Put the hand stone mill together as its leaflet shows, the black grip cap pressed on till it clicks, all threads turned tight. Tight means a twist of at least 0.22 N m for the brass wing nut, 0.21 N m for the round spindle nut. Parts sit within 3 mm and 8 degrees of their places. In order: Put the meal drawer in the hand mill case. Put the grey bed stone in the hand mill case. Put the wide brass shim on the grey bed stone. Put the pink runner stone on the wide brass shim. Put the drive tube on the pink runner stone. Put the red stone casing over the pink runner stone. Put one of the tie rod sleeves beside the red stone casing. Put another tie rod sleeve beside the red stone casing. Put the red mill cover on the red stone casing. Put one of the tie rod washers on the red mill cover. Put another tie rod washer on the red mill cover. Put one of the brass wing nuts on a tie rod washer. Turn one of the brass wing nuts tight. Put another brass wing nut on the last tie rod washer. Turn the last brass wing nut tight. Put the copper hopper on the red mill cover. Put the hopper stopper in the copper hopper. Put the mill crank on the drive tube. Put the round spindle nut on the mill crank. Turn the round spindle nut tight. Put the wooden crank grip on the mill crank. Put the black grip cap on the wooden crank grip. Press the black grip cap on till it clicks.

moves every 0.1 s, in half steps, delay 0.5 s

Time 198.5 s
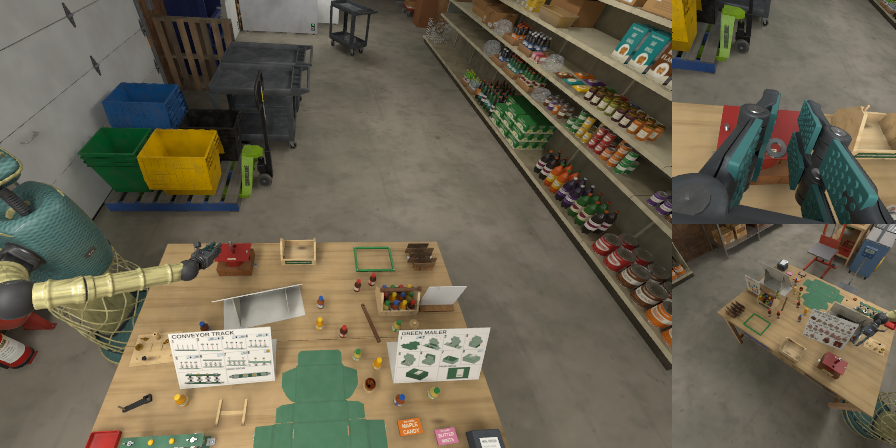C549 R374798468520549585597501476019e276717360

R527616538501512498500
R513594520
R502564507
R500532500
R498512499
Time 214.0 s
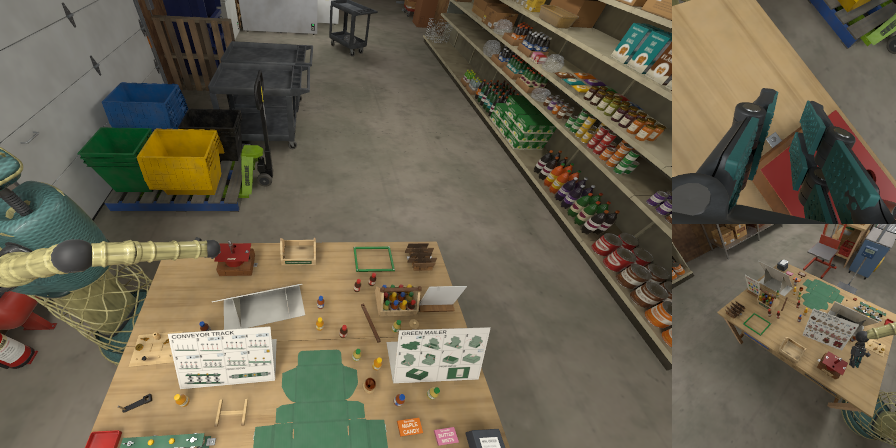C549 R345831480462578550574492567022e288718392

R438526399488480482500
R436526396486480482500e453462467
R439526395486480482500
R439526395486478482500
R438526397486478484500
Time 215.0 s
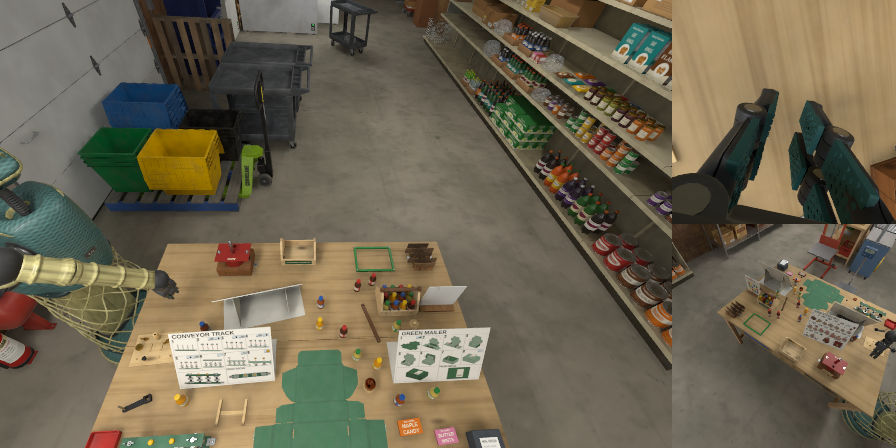C549 R310846421484596522538485591022e260693367

R450528414484482490500e505484543
R464530441487488493500
R480528466493492496500
R494518484
hold
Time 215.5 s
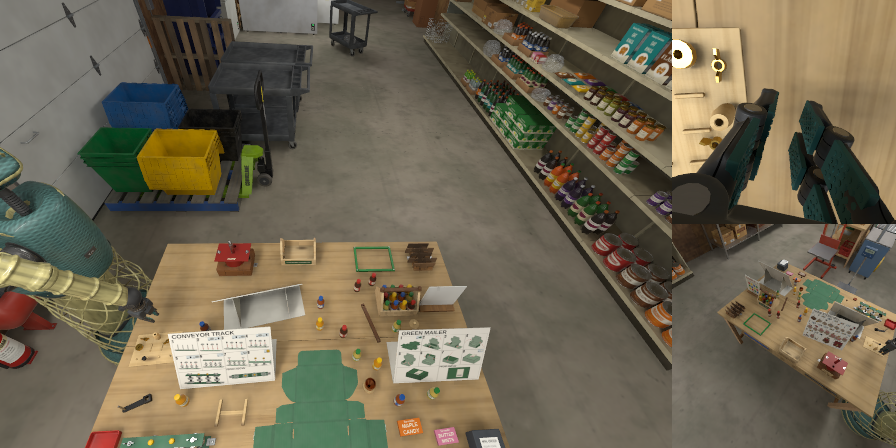C549 R293853394495600507518494598022e253686368

hold
R499500502498500499500
R500500500
R500500500
R500502500
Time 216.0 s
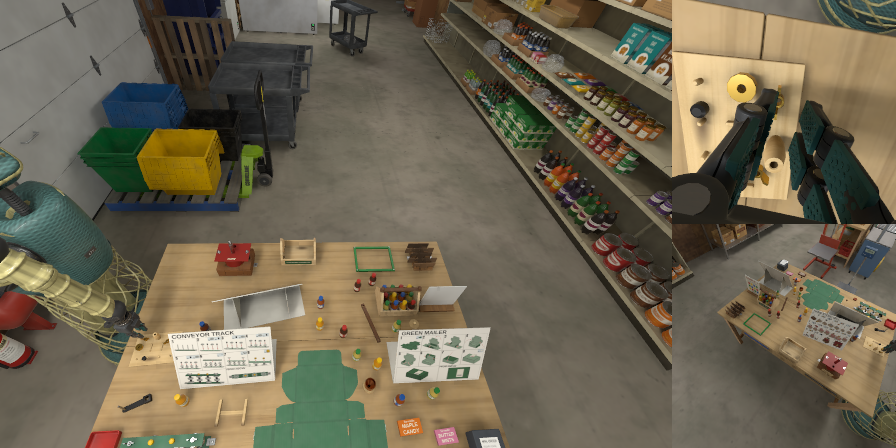C549 R287860383500600501509499600022e256686373

R501520498500490500500
R501540496500482500500
R502556499500484500500
R502560499500490500500
R500548500
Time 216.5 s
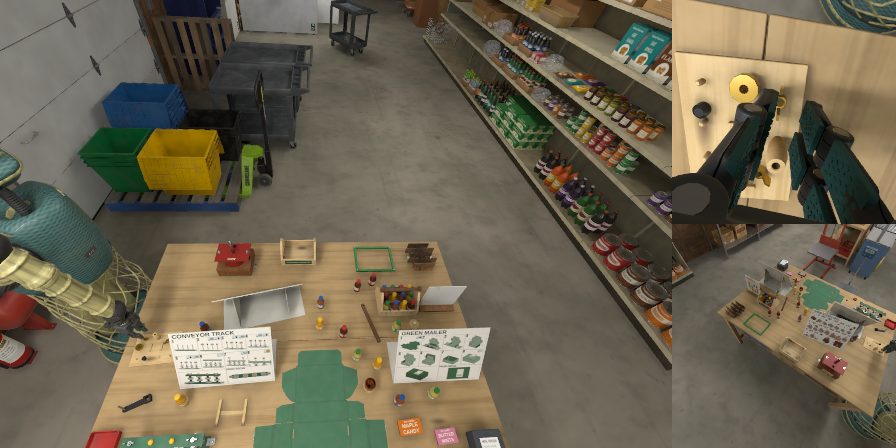C549 R287860382500600500509500600022e257686375

R498530499
hold
R499502502
R499500502
R499500502500500500478
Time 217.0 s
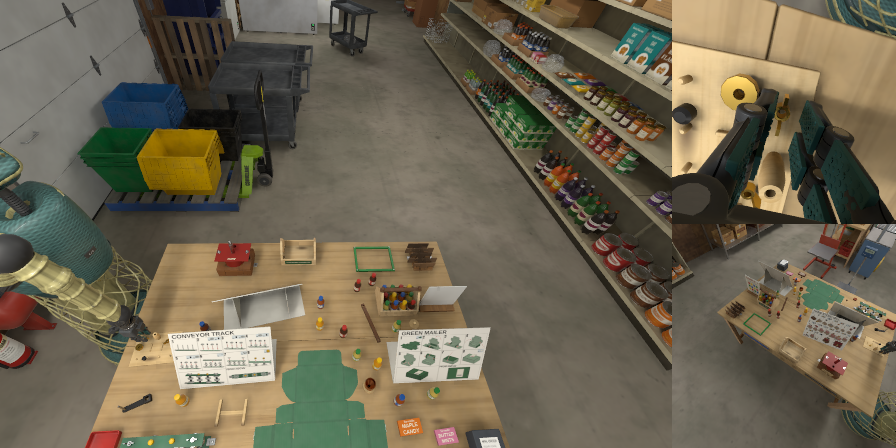C549 R287871382500600500498500600022e267695378

hold
hold
hold
R500500500
hold
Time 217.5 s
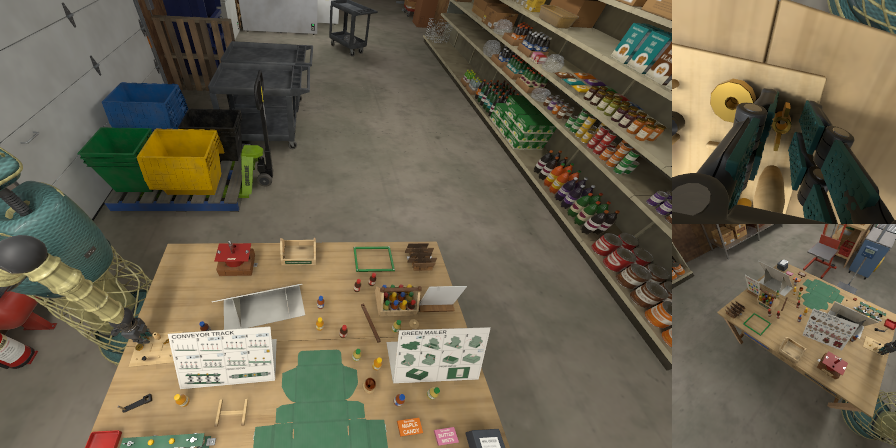C549 R287875382500600500498500600022e271698380

hold
R500478500
R500454500
R501422502500498500500
R504398507500496500500
R511378513500494500500e379424441
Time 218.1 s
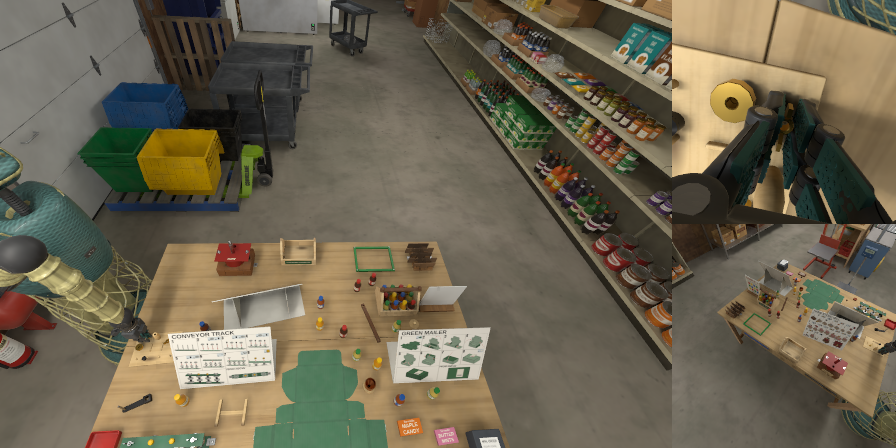C549 R287875382500600500498500600011e271698380

R517370521499490502500e374434438
R527372530499484502500
R537378541502480501500
R546386552502474501500
R553396559501470502500e459490477
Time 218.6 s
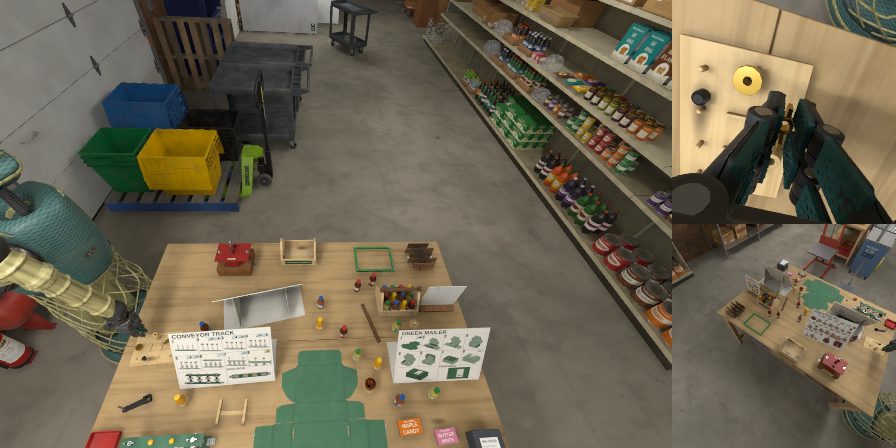C549 R288856382501600500496500600011e256686374

R563410568499466502500e486500484
R567424574500462500500e510508492
R572436579502458501500
R575446584502458501500
R576458586502456501500
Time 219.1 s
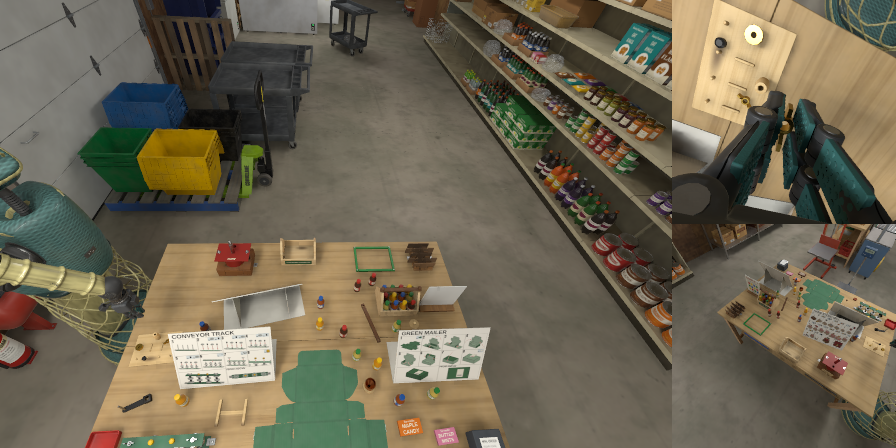C549 R298820394500600500475500597011e227672362

R578466589502456499500
R579474591502454499500e570532525
R580482589501454498500e575538528
R580488589501454498500
R580494589502454499500
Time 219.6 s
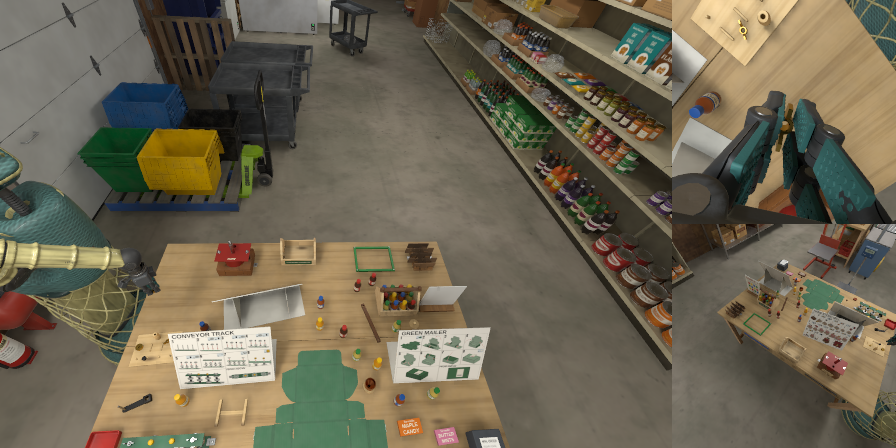C549 R317804415499600499441500581011e235675364

R579498591502454499500
R579500591501454498500
R579502591501454498500e575556553
R579502591501454498500
R580502589502454499500
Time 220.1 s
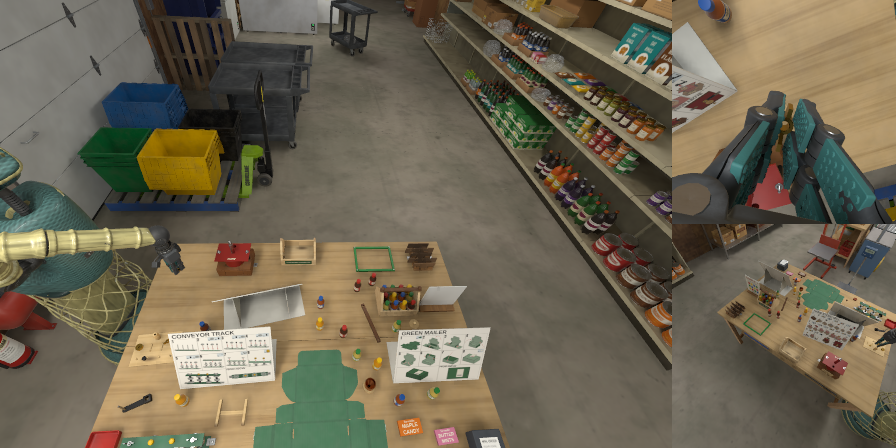C549 R338799439500600500413500549011e255685373

R579504591502454499500
R579510591501454498500
R579518591501454498500e562576578
R576530588501456498500e560584580
R575546584501458498500e554590585
